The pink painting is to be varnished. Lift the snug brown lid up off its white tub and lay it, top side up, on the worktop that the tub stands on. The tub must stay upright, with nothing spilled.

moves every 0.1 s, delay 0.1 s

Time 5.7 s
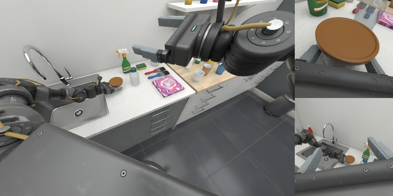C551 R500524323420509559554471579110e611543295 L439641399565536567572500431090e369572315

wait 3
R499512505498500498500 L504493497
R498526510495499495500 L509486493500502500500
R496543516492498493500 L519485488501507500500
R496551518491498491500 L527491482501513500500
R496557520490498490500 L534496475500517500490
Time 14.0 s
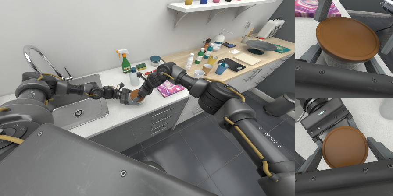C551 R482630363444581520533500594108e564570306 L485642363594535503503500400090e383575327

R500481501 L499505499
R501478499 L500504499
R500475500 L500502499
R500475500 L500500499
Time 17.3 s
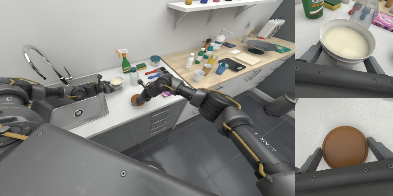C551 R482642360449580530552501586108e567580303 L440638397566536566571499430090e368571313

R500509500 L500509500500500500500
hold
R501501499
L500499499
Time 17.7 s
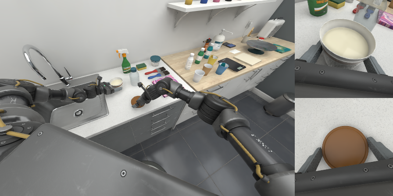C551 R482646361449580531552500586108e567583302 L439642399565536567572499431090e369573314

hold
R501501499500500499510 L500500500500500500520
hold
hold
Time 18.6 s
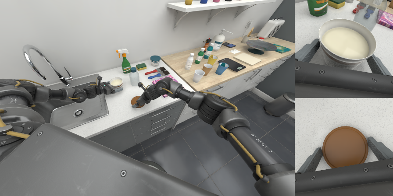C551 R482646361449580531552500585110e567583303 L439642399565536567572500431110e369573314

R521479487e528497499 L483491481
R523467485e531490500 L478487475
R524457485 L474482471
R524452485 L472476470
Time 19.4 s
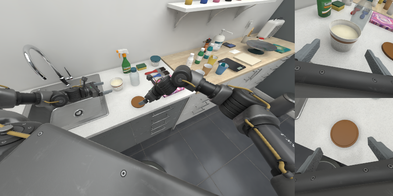C551 R497623352449580532552500585110e586574303 L423629382564536568572500431110e355560296

R501497499 L490486489
L495494495
hold
L500500500
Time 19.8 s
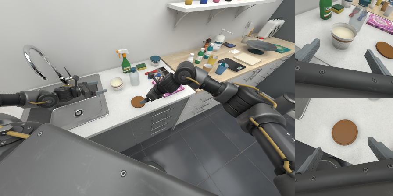C551 R498620351449580531552500585110e588572303 L419623377565536567572500431110e352555289

hold
hold
hold
hold
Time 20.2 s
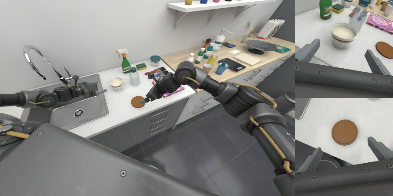C551 R498620351449580531552500585110e588572303 L418623377565536567572500431110e352555289

hold
hold
hold
hold
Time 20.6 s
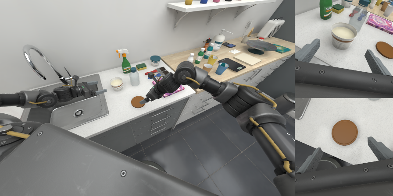C551 R498620351449580531552500585110e588572303 L418623377565536567572500431110e352555289

done
